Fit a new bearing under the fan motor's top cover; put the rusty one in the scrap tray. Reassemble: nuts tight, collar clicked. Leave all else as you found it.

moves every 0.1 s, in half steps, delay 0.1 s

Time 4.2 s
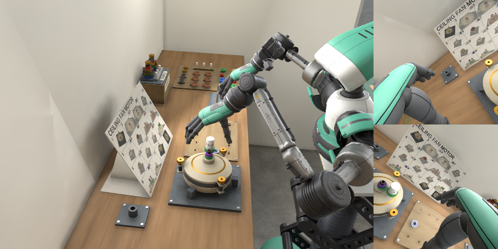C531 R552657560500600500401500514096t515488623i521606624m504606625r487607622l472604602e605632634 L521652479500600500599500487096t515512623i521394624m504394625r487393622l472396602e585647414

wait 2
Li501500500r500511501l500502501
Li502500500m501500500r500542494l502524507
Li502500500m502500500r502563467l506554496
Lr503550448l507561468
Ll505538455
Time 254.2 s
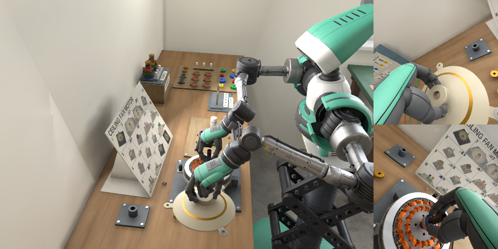C531 R525701523499600499401499511015t515531625i523562626m506561625r490540566l479539560e567649605 L518676442500600500599500514038t515480625i523427626m506426625r490457556l478458551e621652429

R500540500t501506498e500534500 Lt501477494i499511497
R500544500i500498500e500536500 Lt501479495
R496502499500500500500e500500500 Lt501480495i499510498m500511497
Rm500502502 Lt501478494
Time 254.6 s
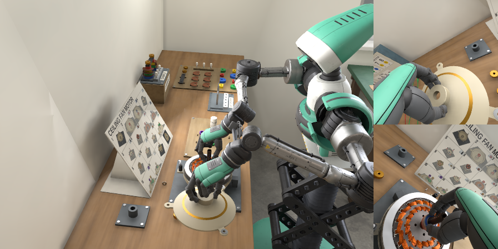C531 R525701523498600499401498511016t516530624i523561625m507561624r490540566l479539560e567652605 L518676442500600500599500514038t515480625i524427625m506426625r490457556l478458551e621652429

Rt500508498i500497499m499498499r500500498l500500498
Rt500508498i500497499m499497498r500500497 Li498511498
Rt501509498i499497499m500496498l501500497 Lt501478495m500512496
Rt501509498i499497499m500496499r500500497
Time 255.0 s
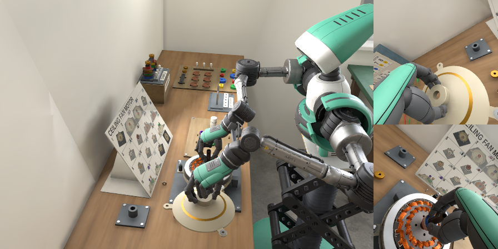C531 R525700523498600499401498511010t515534623i524558625m506560625r490540565l478539558e567651605 L518676442500600500599500514038t515480624i524426626m506426626r490457556l478458551e621652429

Rt501509498
R495494503t500504499i500499500m500499500r500500499 Lt502475494i499512498m500513496
R496474505t500500499i500501500m500501500r500500501l499500501
R497454503t500499500i500502500m500502500 Lt502476494
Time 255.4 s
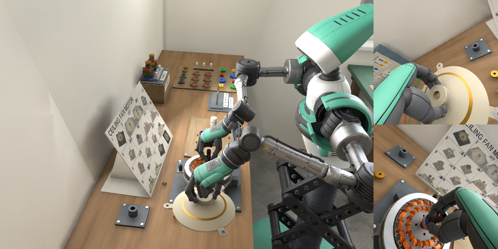C531 R525700523498600499401499511009t515534624i523558625m506559625r490540562l479539556e567651605 L518676442500600500599500514038t515480624i523427626m506426625r490457556l478458551e621652429

R500442503t500499500i500502500m500503500r500500501l500500501 Lt501478494m500512496
R502444504t500499500i500503500m500503500 Lt501479495i499511497m500511496
R502452504t500498499i500504500m500504500e503464500 Lt501480496i499510498
R502470501t500497500i501505500m500504500r500500501e503468500 Lt501481496m500510497
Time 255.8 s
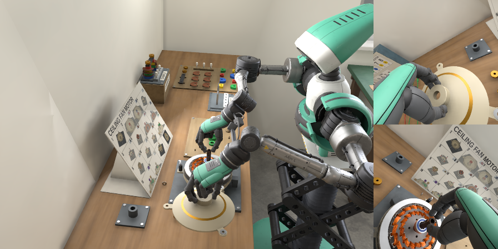C531 R524689523498600499401498511015t515531624i523560625m506562625r490540563l478539558e567647605 L517676442500600500599500514038t516480625i524427626m506426625r490457556l478458551e621651429

Rt500497500i501505500r500500502l500500501 Lt501478495m500511497
Rt500497501i500504501m500502501l500500502 Lt501477494i498510498
R500498500
R502498501m500501500 Lt501478495
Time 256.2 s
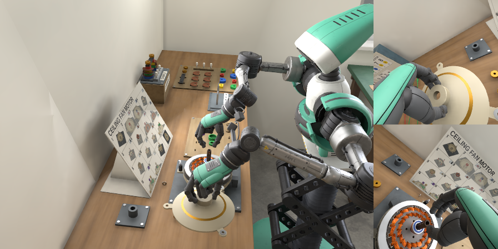C531 R525686524498600499401498511023t515528624i524566625m506566625r490540565l478539559e567643605 L517676442500600500599500514038t515480625i524427626m506426625r490457556l478458551e621652429

R504488508t500494500i500506500m500506500r500500501e501490508
R505474522t500488500i500512500m500512500e503468518 Lt501477494i499511498m500512496
R508472546t500488500i500512500m500512500e504466545 L503496513
R514484577e504484576 L506496534
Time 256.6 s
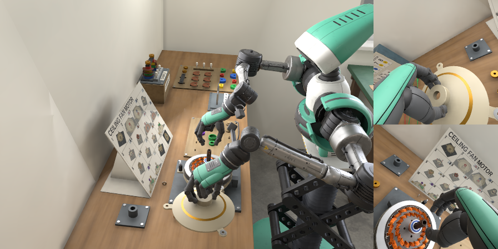C531 R525683525498600499401498511036t515521624i523573625m506572626r490540566l478539560e568640607 L517676442500600500599500514038t515480625i523427626m506426625r490457556l478458551e621652429

R518494596501500498500e507498595 L509496555
R518498604m500501500e514498598 L509496570t502478495
R519500605e521502599 L509498576
R519498602e529506600 L511498580
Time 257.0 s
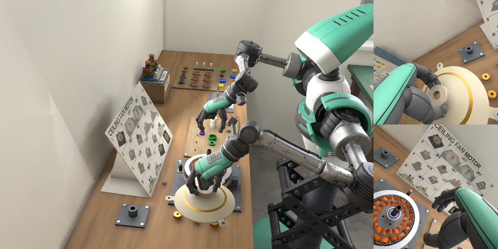C531 R528681544498600500401498511051t515514624i523580625m506580625r490540566l478539560e569637626 L518676452500600500599500514038t515480625i524427626m506426625r490457556l478458551e619651429

R519498602e535508595 L511498583t501479495i498510498m500511497
R519500602e544506594 L513496584
R519500602500500497500 L512496586
R520500603 L512496586
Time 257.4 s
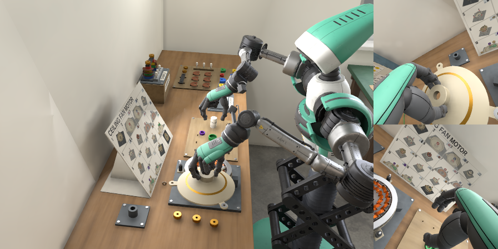C531 R532681566498600499401498511052t515514624i523580625m506580625r490540566l478539560e577639647 L520676470500600500599500514038t516480625i523427626m506426625r490457556l478458551e614650430

R520500603 L511496583t501477494m500511496
R519500602501500498500 L511498583
R517498601 L511498583
R517498601 L511498583i499511497m500512496
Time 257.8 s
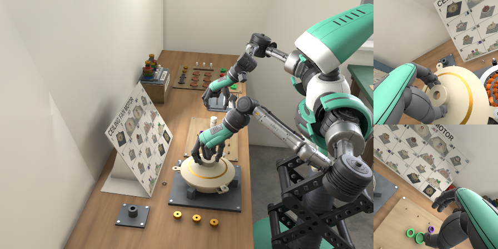C531 R536681588499600499401499511052t515514624i523580625m506580625r490540566l478539560e591642666 L522676488500600500599500514038t516480625i523427626m506426625r490457556l478458551e605648432

R519500602501500498500 L511496583t501476494i499512498e443478525
R519502602 L513496584
R516516589 L513498584t501474493m500513496
R515542570 L511502583502500501500t501475494i498512497
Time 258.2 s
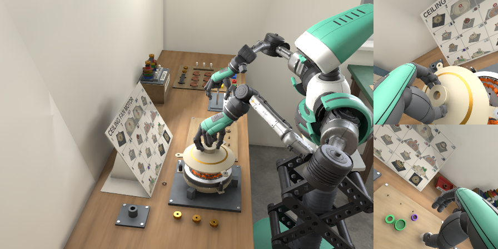C531 R540681610500600500401500511052t515514624i523580625m506580625r490540566l478539560e611646679 L524676506500600500599500514038t516480625i524427626m506426625r490457556l478458551e592644438

R508556543 L507516566t501477494m500512496
R501554517 L505536544t501479495i499510498m500511497
R502536501 L503546521t501480495
R501514498 L502542507t501478495
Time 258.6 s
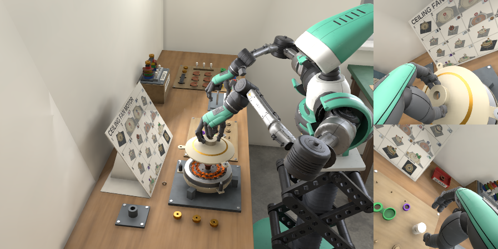C531 R542691621500600500401500511052t515514624i523580625m506580625r490540566l478539560e622650683 L526680521500600500599500514038t515480625i523427626m506426625r490457556l478458551e582643445

R501502498 L502526501
Lt501479495
L501498498
Lt501480496
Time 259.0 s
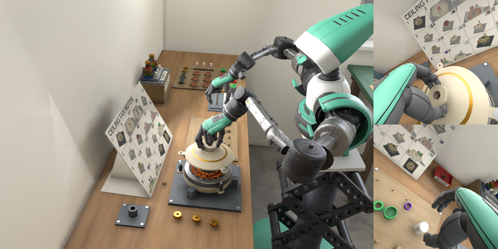C531 R542693620500600500401500511052t515514624i523580625m506580625r490540566l478539560e622651683 L526687522500600500599500514038t515480625i524427626m506426625r490457556l478458551e581645445

hold
hold
L500496500500502500500t501481496i498509498m500510497
L499496502500508500500t501482496m500509497
L499498502499512502500i499508498
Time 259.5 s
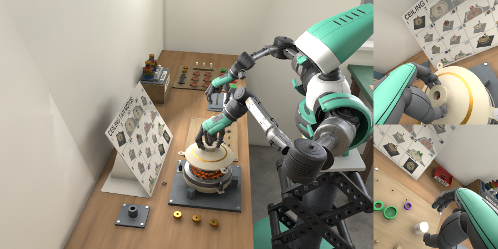C531 R542693620500600500401500511052t515514624i523580625m506580625r490540566l478539560e622651683 L526687521500600500599500514039t515480625i524427626m506426625r490457556l478458551e582645445

L500502500t501480496m500510497
L500506500500504500500t501478495i499510498e503494500
L500508500t502477494i498511498m500512496
L500508500t502476494
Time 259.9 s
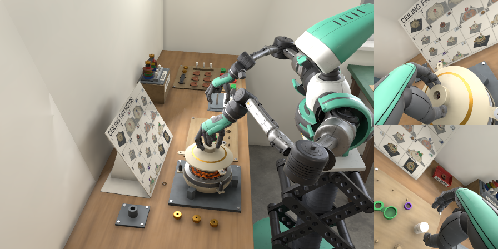C531 R542693620500600500401500511052t515514624i523580625m506580625r490540566l478539560e622651683 L526688521500600499600500508038t515480625i524427625m506426625r490457556l478458551e583645444

L503508500
L502508501t501477494i499511498
L500508500t501478494
L500508500
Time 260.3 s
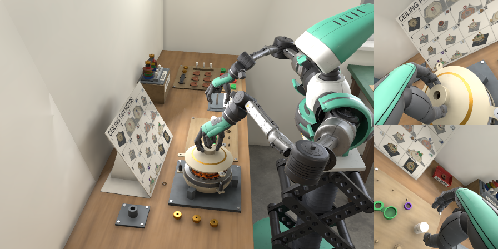C531 R542693620500600500401500511052t515514624i523580625m506580625r490540566l478539560e622651683 L526690521500600500600500507038t516480625i523427626m506426625r490457556l478458551e583646444

L503506500
L503508500
L500508500t501476494
L500508500
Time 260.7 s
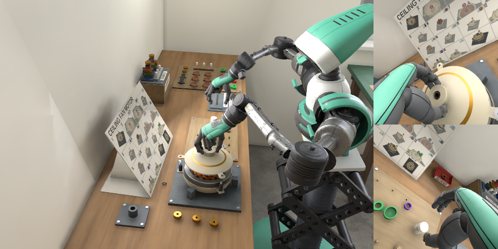C531 R542693620500600500401500511052t515514624i523580625m506580625r490540566l478539560e622651683 L526692521500600500600500508038t516480624i524427626m506426625r490457556l478458551e583646444

L500506500
L502506501
hold
hold
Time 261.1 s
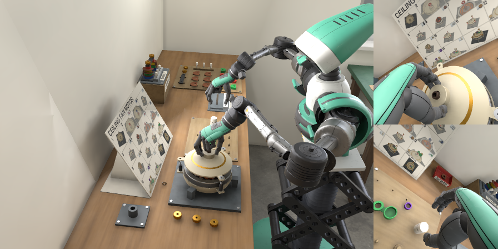C531 R542693620500600500401500511052t515514624i523580625m506580625r490540566l478539560e622651683 L526695521500600500600500508038t516480624i524427626m506426625r490457556l478458551e583647444

hold
L501500498
L501504498
L501508498
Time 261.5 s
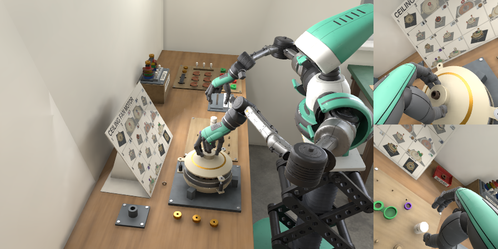C531 R542693620500600500401500511052t515514624i523580625m506580625r490540566l478539560e622651683 L526695521500600500600500508038t516480624i524427626m506426625r490457556l478458551e583647444

L500508500
L502508501
L502508501
L503508500
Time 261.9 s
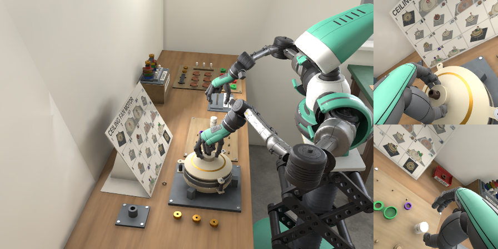C531 R542693620500600500401500511052t515514624i523580625m506580625r490540566l478539560e622651683 L526698521500600499600500508038t516480624i524427626m506426625r490457556l478458551e583648444

L501506498
L500506500
L500508500
L502508501
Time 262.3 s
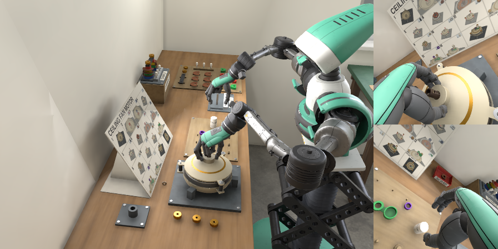C531 R542693620500600500401500511052t515514624i523580625m506580625r490540566l478539560e622651683 L526700521500600499600501508038t515480624i524427626m506426625r490457556l478458551e583649444

L502508501
L500506500t502477495
L500496500
Lt502476494
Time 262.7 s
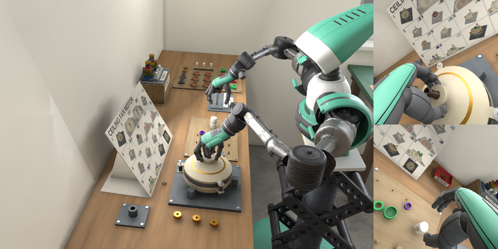C531 R542693620500600500401500511052t515514624i523580625m506580625r490540566l478539560e622651683 L526701521499600500600501508038t515480624i524427626m506426625r490457556l478458551e583649444

hold
hold
hold
hold
L502500501t502483496i499508498m500509497
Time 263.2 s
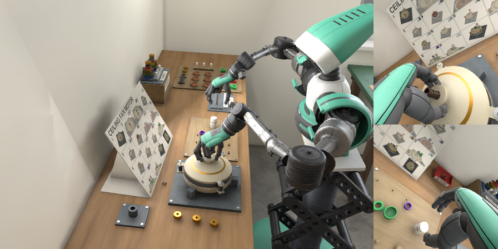C531 R542693620500600500401500511052t515514624i523580625m506580625r490540566l478539560e622651683 L526701521500600499600500508038t515480625i524427626m506426625r490457556l478458551e583649444

Lt500495499i500502499m500503499
Lt500501500i500499500m500499500
Lt500501500i500499500m500499500
Lt500502500i500498500m500498500
Lt500502500i500498500m500498500
Lt500506500i500494500m500494500r500501502l500501501
